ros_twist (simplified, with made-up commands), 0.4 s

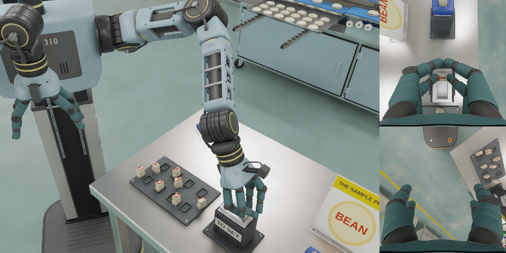R 411 27 316, 0 0 -100, 0 100 0, 112, tips 19 -66 131, 19 66 131, -19 66 131, -19 -66 131. L 610 440 133, 42 27 -87, 55 -84 0, 0, tips 19 9 129, 19 -7 128, -19 -16 131, -19 15 131. Base. Camera 1083 154 813, -75 21 -63, 26 97 2

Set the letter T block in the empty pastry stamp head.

right_twist: {linear: {x: 0.000, y: 0.000, z: 0.000}, angular: {x: 0.00, y: 0.00, z: 0.00}}
right_gripper: {position: 0.112}
right_thumb: {thumb_x: 0.000, thumb_y: 0.000, thumb_z: 0.000}
right_index: {index_x: 0.000, index_y: 0.000, index_z: 0.000}
right_middle: {middle_x: 0.000, middle_y: 0.000, middle_z: 0.000}
right_ring: {ring_x: 0.000, ring_y: 0.000, ring_z: 0.000}
left_twist: {linear: {x: 0.000, y: 0.000, z: 0.000}, angular: {x: 0.00, y: 0.00, z: 0.00}}
left_gripper: {position: 0.003}
left_thumb: {thumb_x: 0.000, thumb_y: 0.007, thumb_z: 0.000}
left_index: {index_x: 0.000, index_y: -0.008, index_z: 0.001}
left_middle: {middle_x: 0.000, middle_y: -0.009, middle_z: 0.002}
left_ring: {ring_x: 0.000, ring_y: 0.009, ring_z: 0.001}
cmd_vel: {linear: {x: 0.000, y: 0.000}, angular: {z: 0.000}}
